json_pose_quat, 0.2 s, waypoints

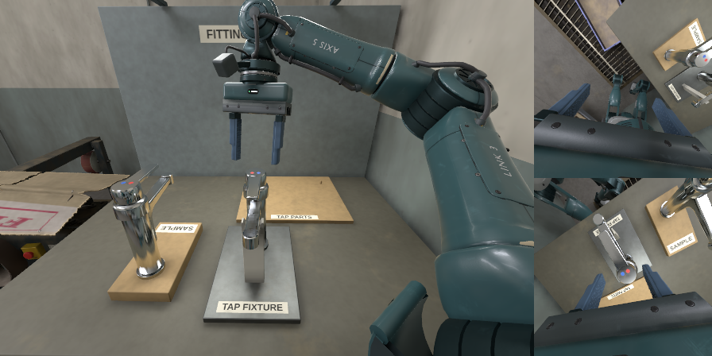R 422 -260 235, -12 15 -98, 81 59 0, 66. L 391 143 336, 0 0 -100, 0 -100 0, 110. Base. Head -36 26. Camera 104 -54 370, 73 -53 -43, -59 -81 0
{"right": {"position": [0.422, -0.260, 0.235], "rotation": [0.087, -0.451, -0.887, -0.043], "gripper": 0.066}, "left": {"position": [0.391, 0.143, 0.336], "rotation": [0.000, 1.000, 0.000, 0.001], "gripper": 0.110}, "base": [0.000, 0.000, 0.000], "head": [-0.630, 0.445]}

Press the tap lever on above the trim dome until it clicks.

{"right": {"position": [0.408, -0.251, 0.270]}}
